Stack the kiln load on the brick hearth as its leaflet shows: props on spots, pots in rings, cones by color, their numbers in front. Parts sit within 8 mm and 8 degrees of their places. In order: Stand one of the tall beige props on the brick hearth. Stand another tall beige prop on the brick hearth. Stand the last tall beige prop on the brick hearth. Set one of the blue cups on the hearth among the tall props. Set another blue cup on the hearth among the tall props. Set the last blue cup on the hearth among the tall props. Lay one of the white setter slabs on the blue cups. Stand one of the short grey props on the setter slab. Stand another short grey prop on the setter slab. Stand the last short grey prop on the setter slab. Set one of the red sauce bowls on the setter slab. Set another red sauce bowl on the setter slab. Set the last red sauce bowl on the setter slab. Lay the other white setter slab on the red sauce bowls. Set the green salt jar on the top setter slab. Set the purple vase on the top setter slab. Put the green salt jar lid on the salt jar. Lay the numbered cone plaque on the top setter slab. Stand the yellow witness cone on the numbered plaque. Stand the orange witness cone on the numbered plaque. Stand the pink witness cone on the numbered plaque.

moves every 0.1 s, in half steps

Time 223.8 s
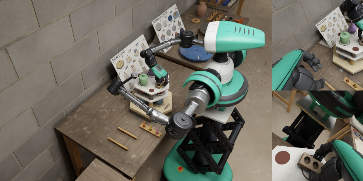C544 R535773557502600502582500443037t515519625i524571626m506571626r490543556l478541551e579729614 L479739493531594514543500410025t515473625i524433625m507433625r490460566l479460559e540718422

Rt500495499r500498507l501498506
Rt500499500
R502494500i500501500m500501500r500500504l500500503 L504506502500504502500
R502474500500502500500r500500502l500500502 L517528507500514502500
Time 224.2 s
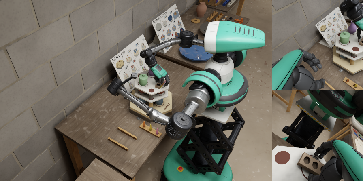C544 R535773557502600502582500443049t515515624i524579625m506579625r490541563l479539557e579729614 L479739493531594514542500409025t515473625i524433625m507433625r490460566l479460559e540717422

R502456506496508498500m500499500r500500502l500500502 L529550510500526504500
R507448517488522495500e521488532 L533556511502542506500
R514452529479536492500r500500502e539500555 L533554513502556506500
R519466539473548488500r500499501e558516571 L531552515503562508500
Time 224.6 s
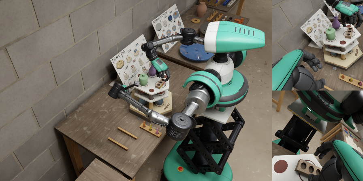C544 R537763559504600493572492431048t515515625i524579625m506578625r490541565l478539559e583727620 L485751495530595506514502401025t515473625i524433625m507433625r490460566l479460559e539719422

R524480544471554486500l500500501 L529550514501564508500
R526492548473556484500 L529548512501564508500
R526498548474556480500 L529548512503564508500
R526502546476556478500e589530557 L529548510503562508500
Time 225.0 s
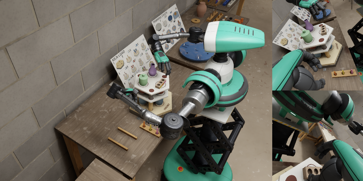C544 R542760568508595471538470412048t515515625i524579625m506578625r490540566l478539560e600734635 L491762498524597495468503405025t515473625i524433625m507433625r490460566l479460559e533724426

R526504544478554476500e595524550 L531548509501562508500
R528508544478554476500e598522542 L531548511501564508500
R528514544480554476500e599520534 L529548512503564508500
R526516544482554473500e603512528 L529548510504562506500
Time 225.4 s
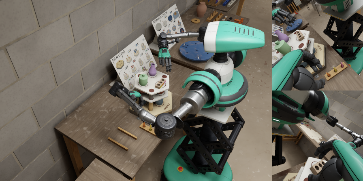C544 R548762577508588453495453412048t515515625i524579625m506578625r490540566l478539560e620739644 L497772500513598487429501430025t515473625i524433625m507433625r490460566l479460559e527729431

R526520542483554469500 L531548507506562501500
R526522542485554469500 L529548508508562499500
R525522540485554469500 L529548508510564499500
R525522540487554469500 L529548508510564499500
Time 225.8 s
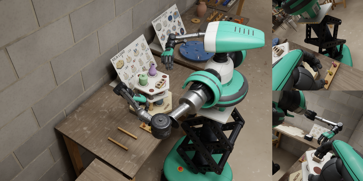C544 R553766585505580440451450429048t515515625i524579625m506578625r490540566l478539560e641740647 L503783502506599489405502470025t515473625i524433625m507433625r490460566l479460559e523735436

R525524538489552467500 L529548510508562501500
R525526538489552465500 L529548510508562501500
R523528536491552465500 L529548508508562499500
R523528538493550464500 L529550508510562499500
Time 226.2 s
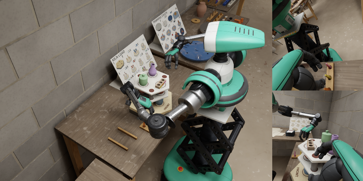C544 R558771593500574433417462458048t515515625i524579625m506578625r490540566l478539560e659737646 L509793504501600494401502515025t515473625i524433625m507433625r490460566l479460559e520741441

R525530538495546468500 L529552508508562499500
R525530538498534476500 L533556509508556499500
R523528534499520484500 L533564509506546499500
R514516521 L523566508504526500500
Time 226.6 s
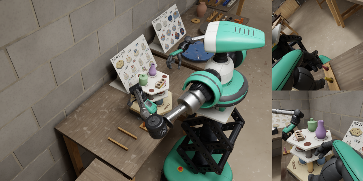C544 R562776600496573431404477481048t515515625i524579625m506578625r490540566l478539560e669733642 L515804505500600499414501550025t515473625i524433625m507433625r490460566l479460559e519747445

L514556505502510500500
L506532501
hold
hold
